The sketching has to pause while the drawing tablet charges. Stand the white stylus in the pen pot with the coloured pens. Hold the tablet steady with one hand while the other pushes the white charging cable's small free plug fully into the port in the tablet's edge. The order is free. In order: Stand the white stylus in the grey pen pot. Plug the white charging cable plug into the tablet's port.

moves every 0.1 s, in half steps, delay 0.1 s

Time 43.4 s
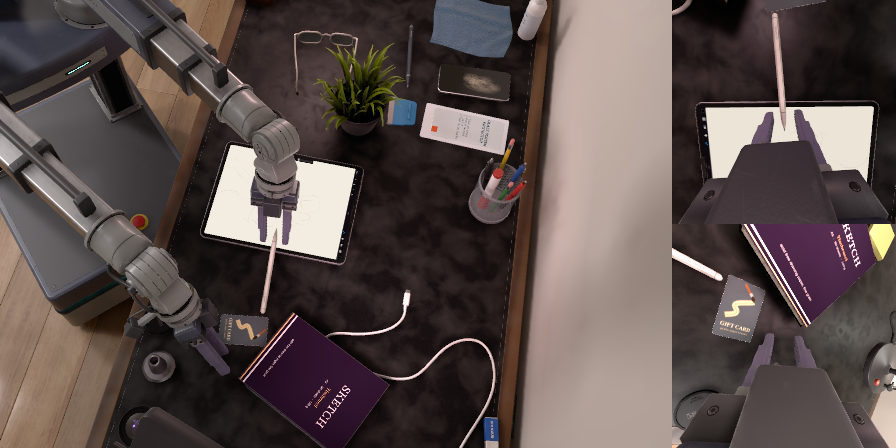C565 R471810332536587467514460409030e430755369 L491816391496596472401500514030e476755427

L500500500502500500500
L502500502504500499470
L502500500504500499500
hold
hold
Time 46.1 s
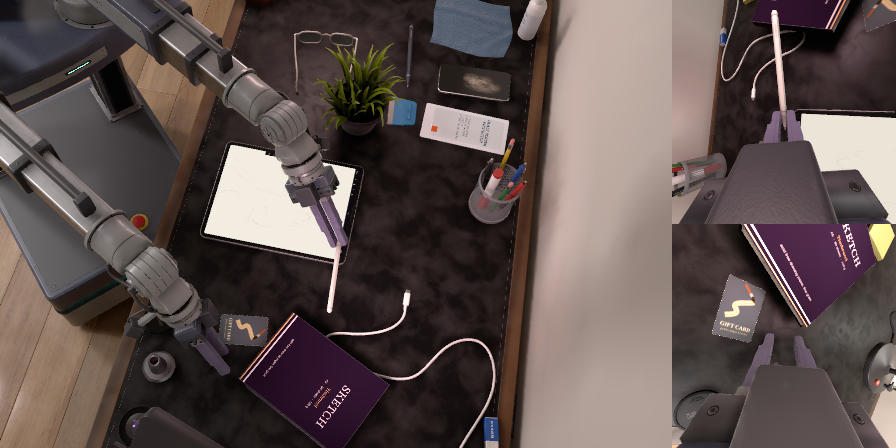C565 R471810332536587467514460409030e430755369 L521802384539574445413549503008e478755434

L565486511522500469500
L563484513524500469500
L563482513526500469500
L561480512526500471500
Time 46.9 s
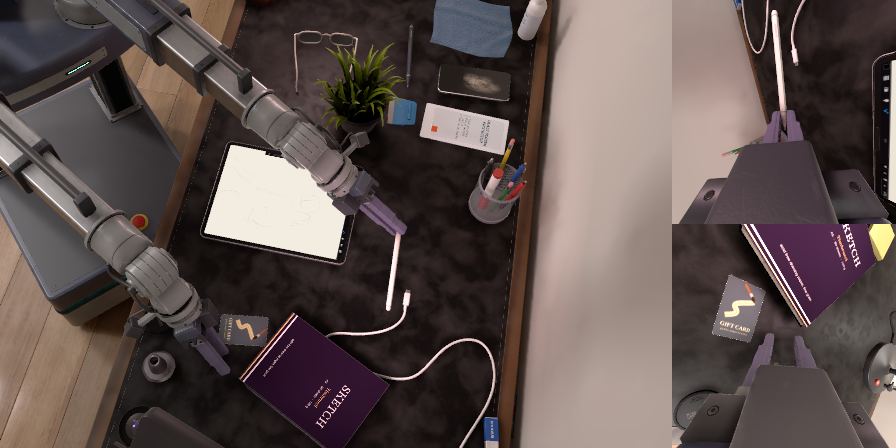C565 R471810332536587467514460409030e430755369 L548796387569565468440576525008e487755424

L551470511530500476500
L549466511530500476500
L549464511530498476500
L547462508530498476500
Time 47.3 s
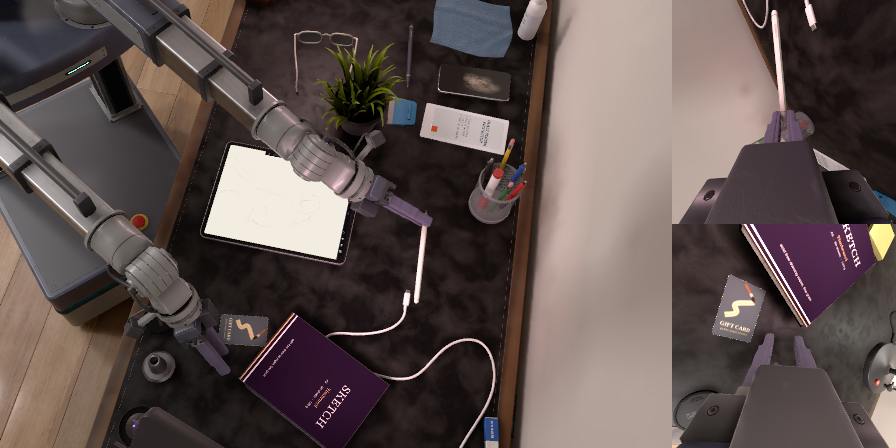C565 R471810332536587467514460409030e430755369 L559791389581556481455579541008e491755419

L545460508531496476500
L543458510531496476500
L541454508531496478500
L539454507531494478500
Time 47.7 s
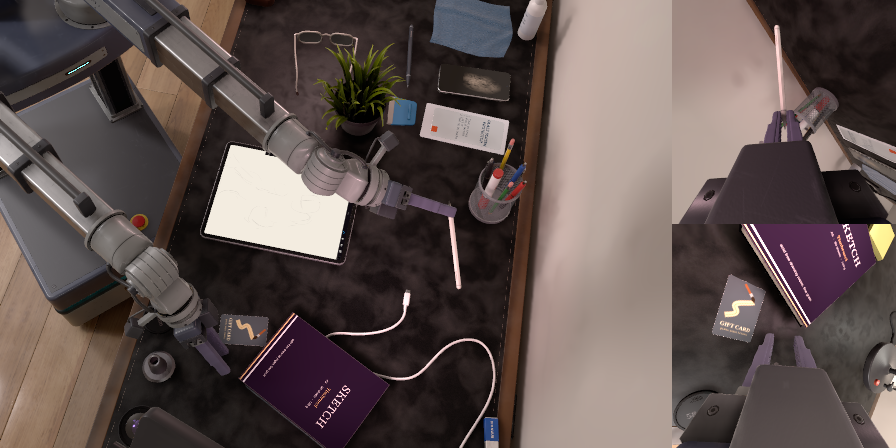C565 R471810332536587467514460409030e430755369 L570783391590543495469574560007e496755412

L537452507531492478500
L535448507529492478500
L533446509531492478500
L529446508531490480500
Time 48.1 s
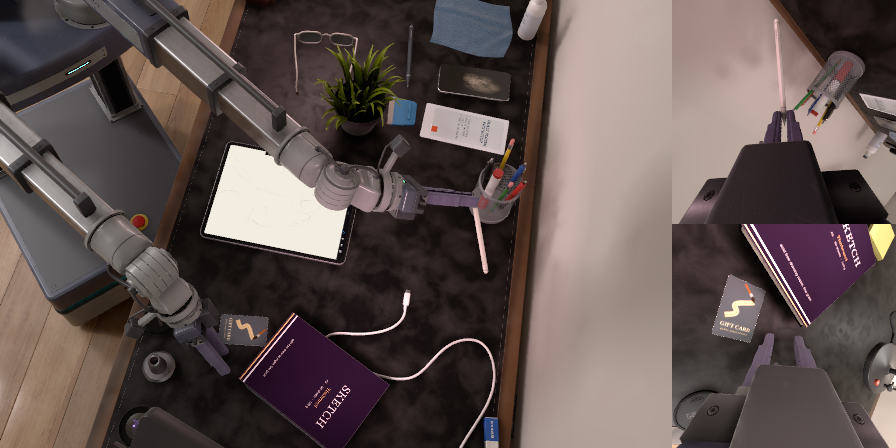C565 R471810332536587467514460409030e430755369 L578773392596528507476563574000e501755406

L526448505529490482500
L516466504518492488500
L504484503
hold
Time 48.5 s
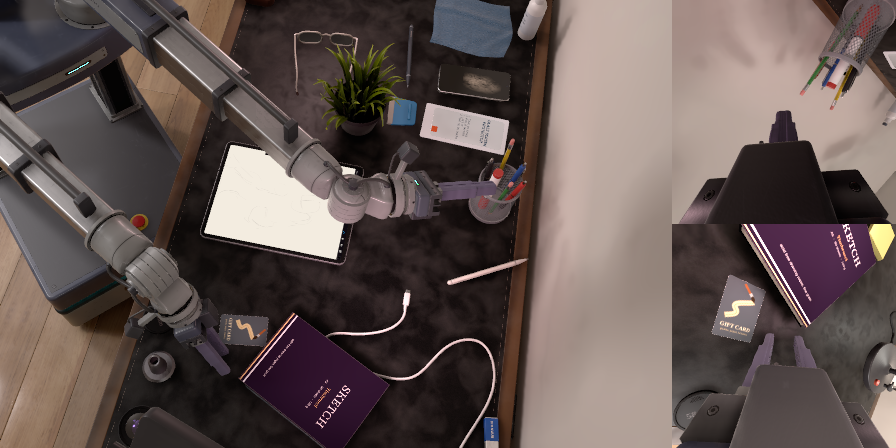C565 R471810332536587467514460409030e430755369 L584765393598515516478552583000e505755401

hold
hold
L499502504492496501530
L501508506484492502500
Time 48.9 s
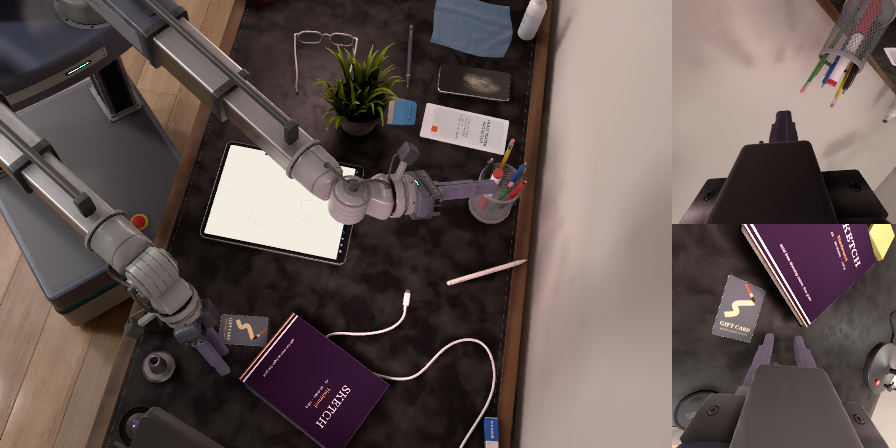C565 R471810332536587467514460409030e430755369 L584764394598514517478551583000e505755401

L501514508473488502500
L501518508467484502500
L499520508466482501500
L499522506466482501500
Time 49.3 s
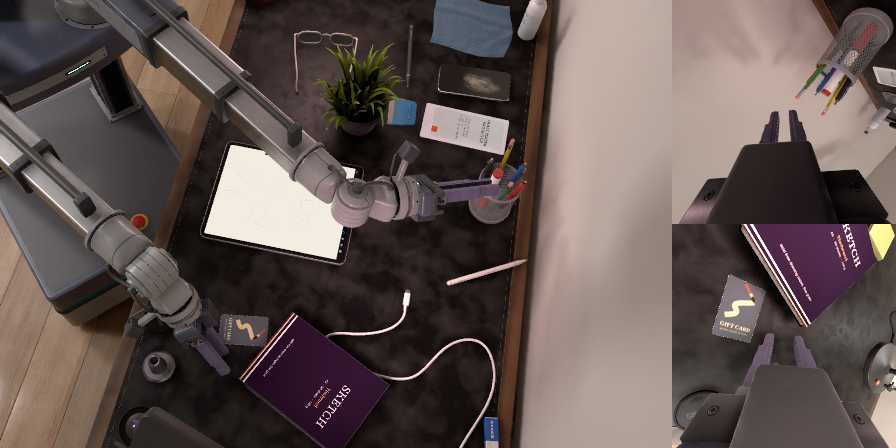C565 R471810332536587467514460409030e430755369 L584767395596519522471564571018e507755399

L497522504467484504500
L498524502465484503500
L496524499466482501500
L496524499466482501500
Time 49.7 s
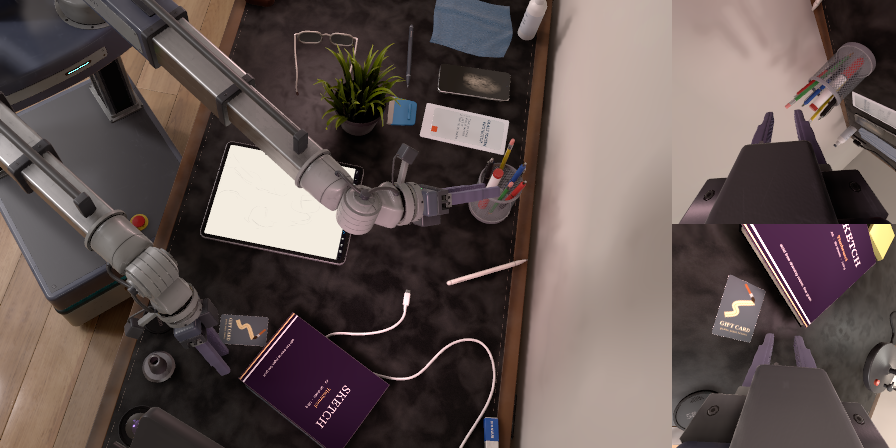C565 R471810332536587467514460409030e430755369 L584772396592527528462578550030e509755396

L494526497465482503500
L494526497467482504500
L495526493467482504500
L495526493467482502500
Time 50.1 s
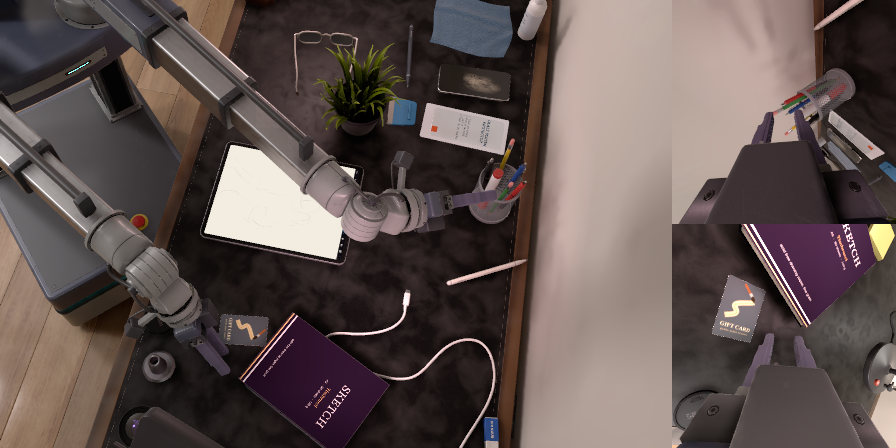C565 R471810332536587467514460409030e430755369 L583777395588535532457586528030e511755393

L493526491466482501500
L493528489467482504500
L491528489467482504500
L492526487467482504500
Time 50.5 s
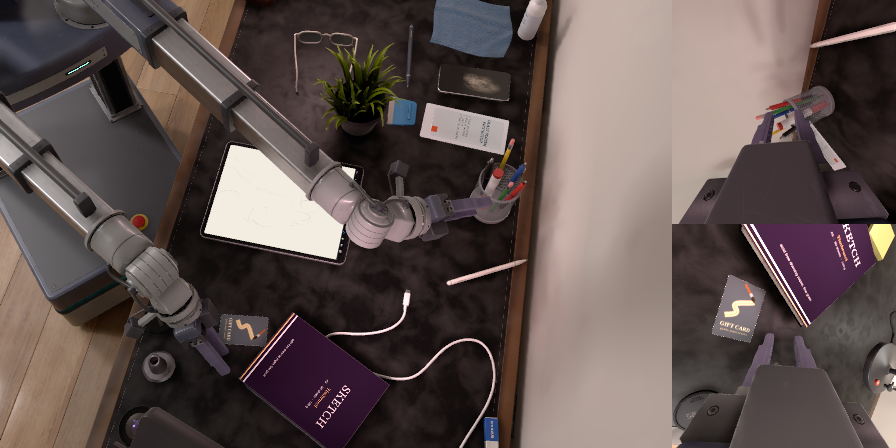C565 R471810332536587467514460409030e430755369 L582783394583544534453588501030e513755390

L492526487467480504500
L492526485467480504500
L492526485467480504500
L492526485467478504500
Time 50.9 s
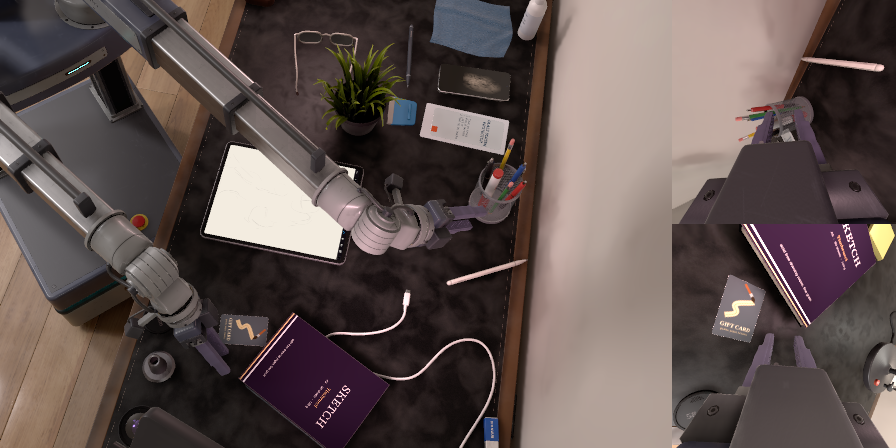C565 R471810332536587467514460409030e430755369 L581790390577555533453583471030e515755388

L492526485469478504500
L490526483469478504500
L490526483469478504500
L490524483469476504500
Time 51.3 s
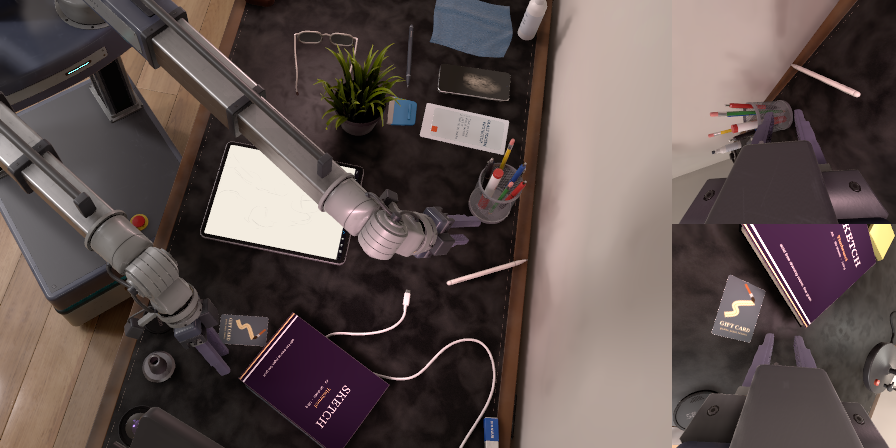C565 R471810332536587467514460409030e430755369 L580795388571563531457574449030e518755386

L490524483471476504500
L491524481471476506500
L492522481471476506500
L492520481473476504500
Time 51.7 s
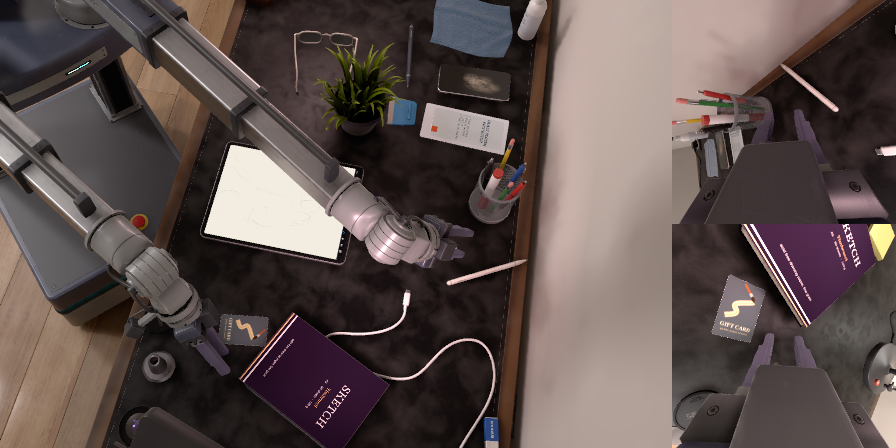C565 R471810332536587467514460409030e430755369 L578801383562573528466557425030e521755384

L492520481473474506500
L492520481473474506500
L492518483473474506500
L492516483475472507500
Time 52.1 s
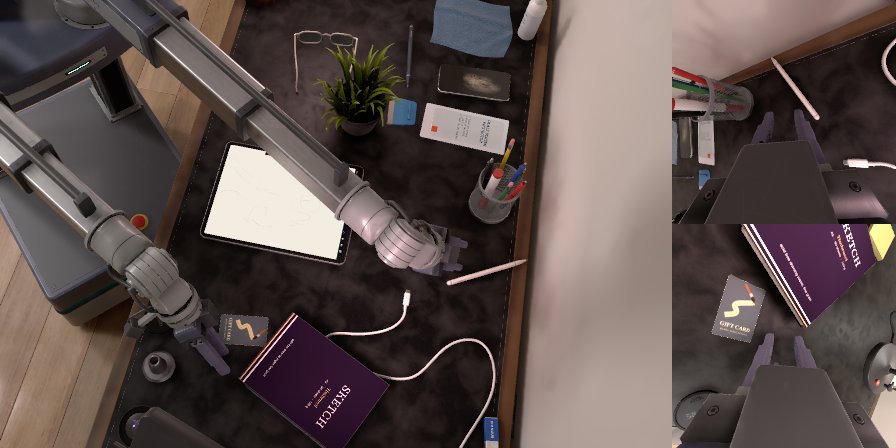C565 R471810332536587467514460409030e430755369 L576806379554581524479540411030e524755382

L494516483475472507500
L494514483475472507500
L494514483475472507500
L494512483477470507500
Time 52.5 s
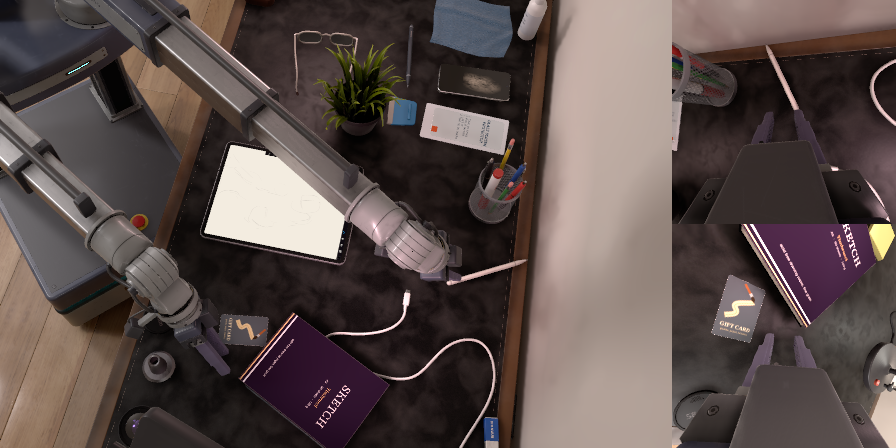C565 R471810332536587467514460409030e430755369 L575810375546587518497522403030e528755382

L496512483479470509500
L496510485479472509500
L497508490483476508500
L499504494487480504500
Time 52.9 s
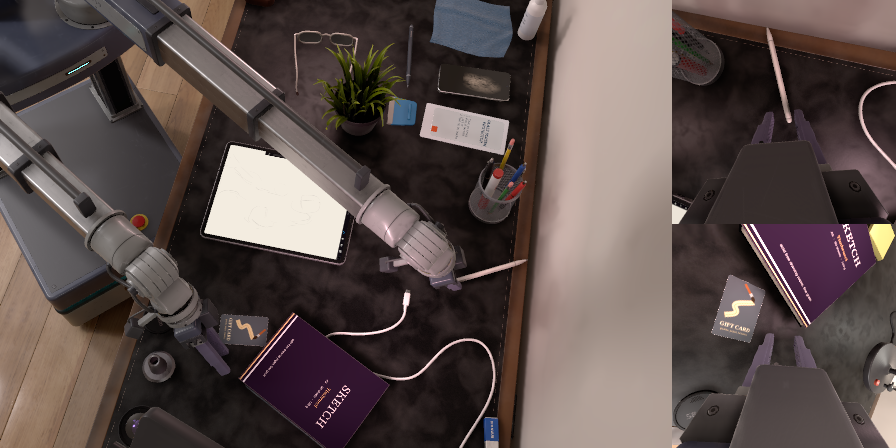C565 R471810332536587467514460409030e430755369 L574813372537592513517507402030e533755381

L499502494492486503500
L499500496494490503500
L498500500496494501500
hold
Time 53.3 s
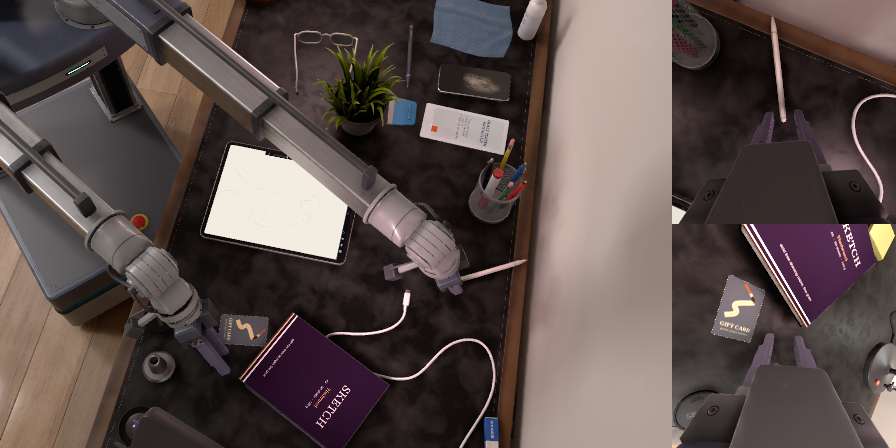C565 R471810332536587467514460409030e430755369 L574814370534594511527502404030e535755381

hold
L500496500500500500500
hold
hold
